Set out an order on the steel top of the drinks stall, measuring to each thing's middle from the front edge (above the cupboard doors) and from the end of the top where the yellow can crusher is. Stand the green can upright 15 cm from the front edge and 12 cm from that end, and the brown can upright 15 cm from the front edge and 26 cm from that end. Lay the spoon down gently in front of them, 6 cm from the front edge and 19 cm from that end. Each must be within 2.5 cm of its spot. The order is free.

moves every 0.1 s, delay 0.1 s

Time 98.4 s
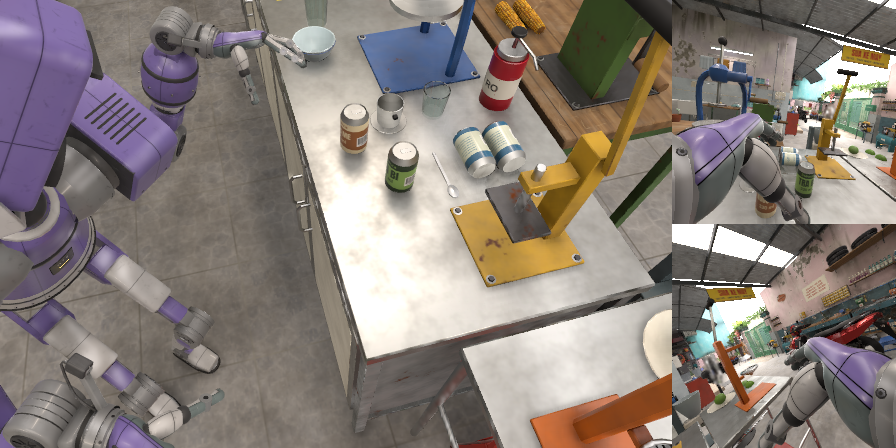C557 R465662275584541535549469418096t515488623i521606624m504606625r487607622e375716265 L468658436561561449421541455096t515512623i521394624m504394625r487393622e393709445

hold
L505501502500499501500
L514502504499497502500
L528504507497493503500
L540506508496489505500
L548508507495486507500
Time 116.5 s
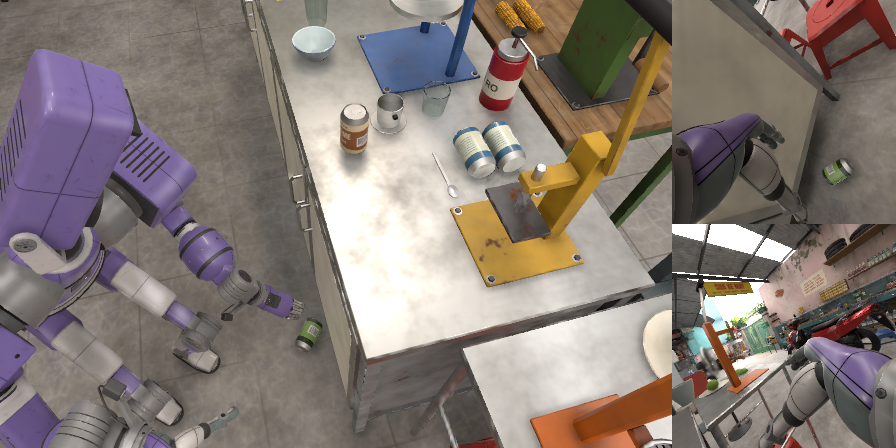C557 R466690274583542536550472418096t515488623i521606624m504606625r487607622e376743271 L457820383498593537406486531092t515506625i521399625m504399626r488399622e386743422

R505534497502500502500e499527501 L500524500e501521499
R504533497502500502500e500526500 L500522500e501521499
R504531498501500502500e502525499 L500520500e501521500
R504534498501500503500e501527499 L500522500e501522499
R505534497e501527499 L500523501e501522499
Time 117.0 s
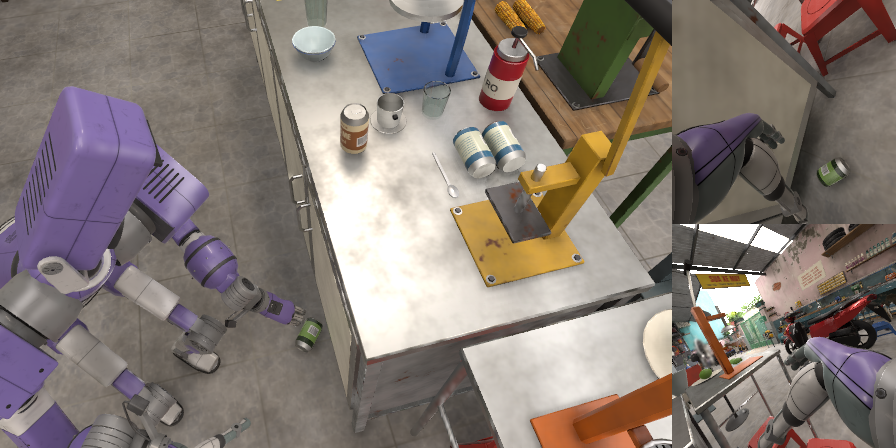C557 R468707273581545537551476417096t515488623i521606624m504606625r487607622e376757271 L457832383498593537406486531092t515506625i521399625m504399626r488399622e386754422

R505535497501500502500e500527500 L500523500e502522499
R505535497502500502500e501527499 L500522500e502522500
R505536497502500503500e501528500 L500523500e502522499
R505533497e502526499 L500522500e501521499
R505533497501500502500e501527500 L500522500e501521499
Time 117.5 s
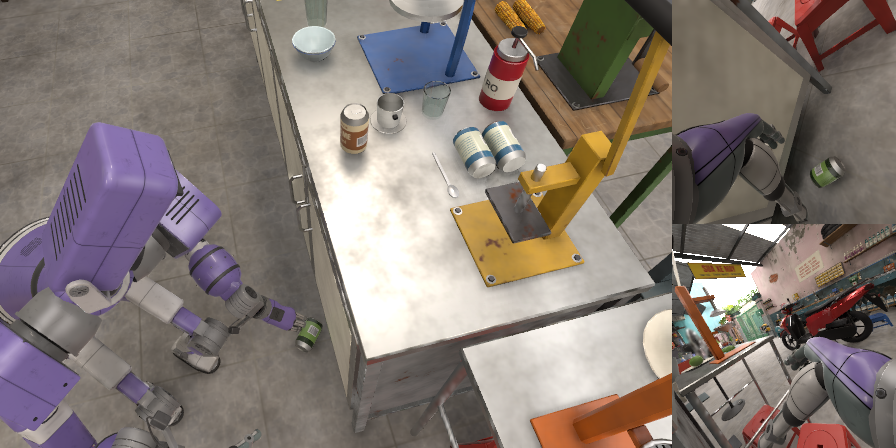C557 R471725271580547538552480417096t515488623i521606624m504606625r487607622e377771271 L457844383498593537406486531092t515506625i521399625m504399626r488399622e387765422

R504532498501500502500e502526499 L500520500e501521500
R504532498501500502500e503526499 L500521500e501520500
R504531498501500502500e503526498 L500522500e502521499
R505533497501500502500e502526499 L501523500e502521499
R504529497501500502500e503524498 L501521500e502520499
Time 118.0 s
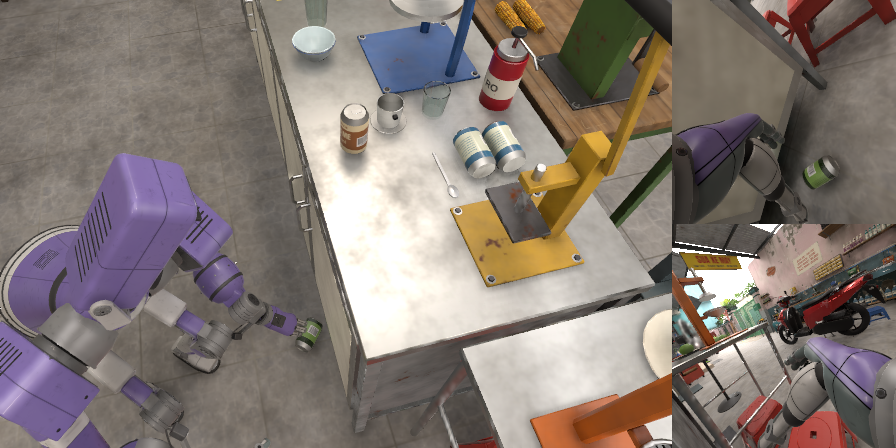C557 R473742270578549539552483416096t515488623i521606624m504606625r487607622e378784270 L458855383498593537406486531092t515506625i521399625m504399626r488399622e387775422

R504528497501500502500e502524498 L501521500e501519499
R504525498e503522498 L501520500e501518498
R504524498501500501500e502521499 L500521499e501518498
R503521498e503519498 L500520499e501517498
R503519498e504518498 L500520500e501517498
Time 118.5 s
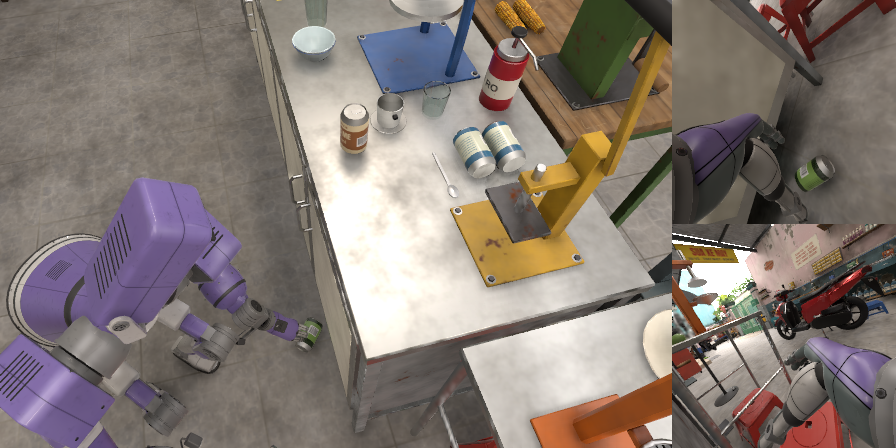C557 R475755269577550540553486416096t515488623i521606624m504606625r487607622e379796269 L458865383498593537406486531092t515506625i521399625m504399626r488399622e388784421

R502515499e505517497 L501518500e501515499
R502511499e507514496 L500516500e501514499
R501507499e505510497 L500513500e501510499
R501504500e503505499 L500509500e501506499
L500505500e501502500
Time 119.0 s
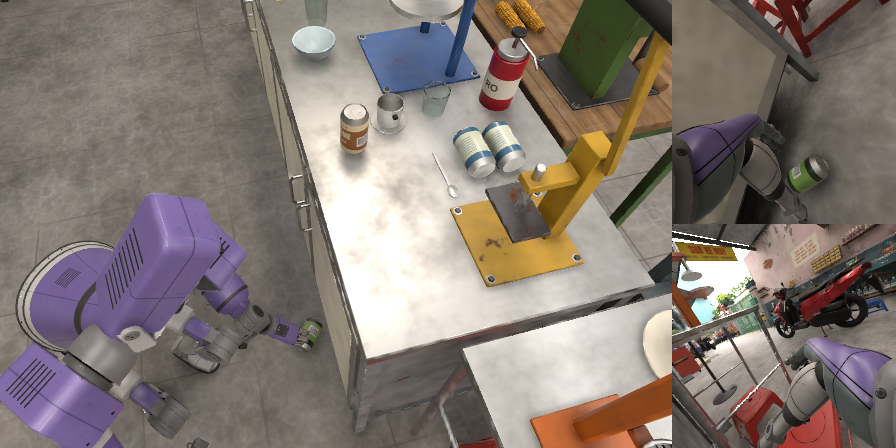C557 R476760268577550540553486416096t515488623i521606624m504606625r487607622e381802268 L458873383498593537406486531092t515506625i521399625m504399626r488399622e388790421

R500501500 Le500501499
hold
hold
hold
Le503500502
Le509499508
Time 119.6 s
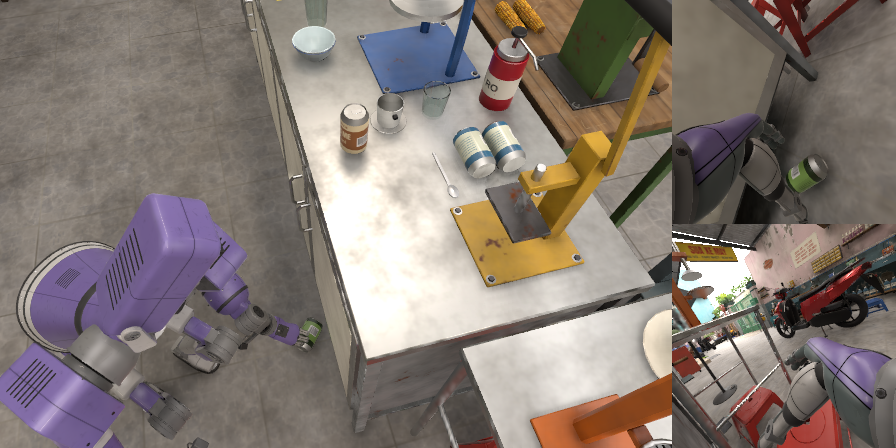C557 R476760268577550540553486416096t515488623i521606624m504606625r487607622e381802268 L458873383498593537406486531092t515506625i521399625m504399626r488399622e389791421

Le515498513
L501503500501500499500t500504499i500497500m500496500r500496500e516499512
L502509501502501498500e511503502
L505518501505502497500e507508492
L508528501508504495500i500499500
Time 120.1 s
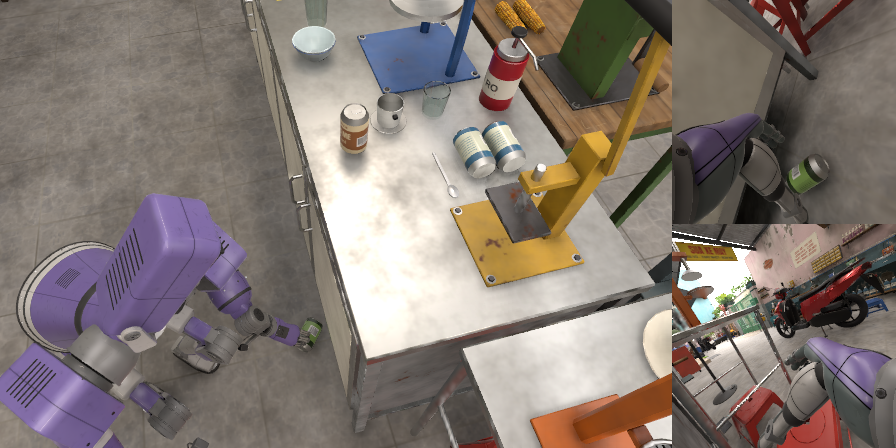C557 R476760268577550540553486416096t515488623i521606624m504606625r487607622e381802268 L459877383501592540406487532096t515510624i521396625m504396626r488396622e394792423

L511537501511505493500
L511542501513507492500
L511543501514507492500e520521470
L511540504513506493500e525517475
L511537508510505494500e528515478
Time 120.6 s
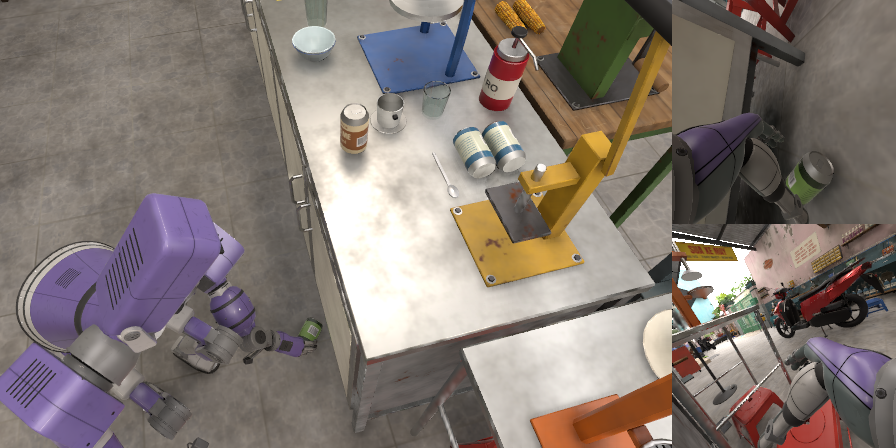C557 R476760268577550540553486416096t515488623i521606624m504606625r487607622e381802268 L465896385517580558408491539096t515510624i521396625m504396626r488395622e402802409

L509533513e525512482
L509530516502501499500t500494501i500504501m500503500r500504500e523507487
L507526517i500505501m500504500r500505500e520506488
L507523517i500505500r500505500
L505518515t500498500i500503500m500504500r500504500
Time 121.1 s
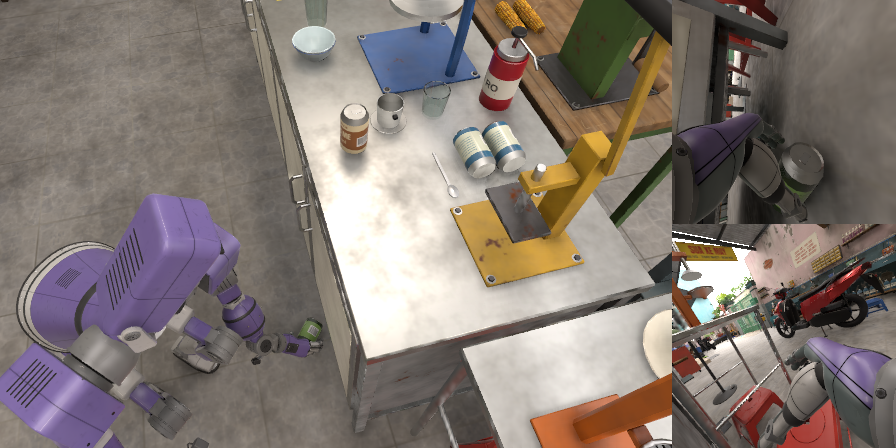C557 R476760268577550540553486416096t515488623i521606624m504606625r487607622e381802268 L470911392521576562409492541090t515504625i521401626m504399626r488400622e414806401

L504513512t500497501i499500500m501500500r500502500
L501507506t500501500
Lt500499500i500501500m500500499
Lt500493501i500505501m500503500
Lt500483501i500510501m500506500
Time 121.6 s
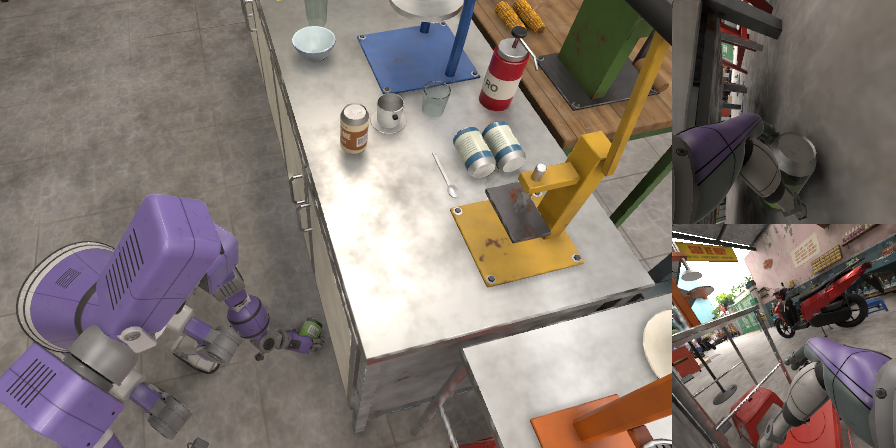C557 R476760268577550540553485416096t515488623i521606624m504606625r487607622e381802268 L471915396521576562409492541085t515502625i521403626m504401625r488402622e418807399

L500501500t500503499i500498499m500501500
L500503500t500507499i500496499
L500505499t500507499i500498499m500503500r500504500
Lt500499499i500504500m500505500r500505500
L500501500t500498499r500505500
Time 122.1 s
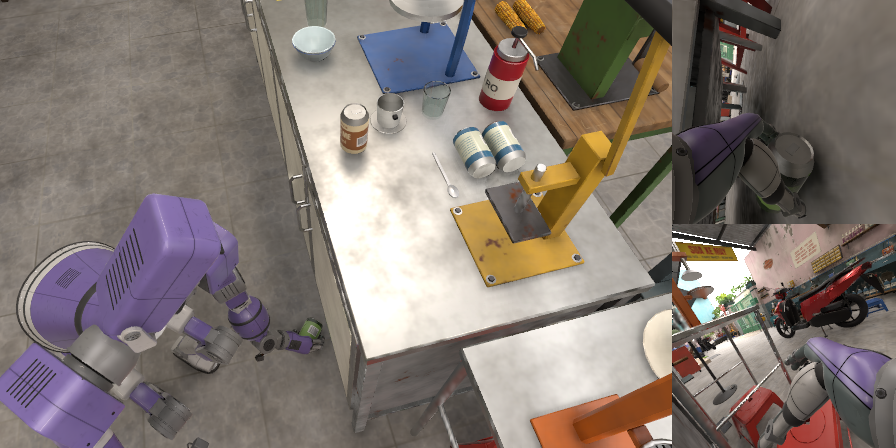C557 R476760268577550540553486416096t515488623i521606624m504606625r487607622e381802268 L471916395521576562409491541080t515501625i521406626m504406625r488405622e419807397

Lt500498500i500504500m500505500r500505500
Lt500496500i500504500m500505500r500505500
Lt500495500i500504500m500505500r500505500
Li500504500m500505500r500505500
Lt500496500i500504500m500505500r500505500
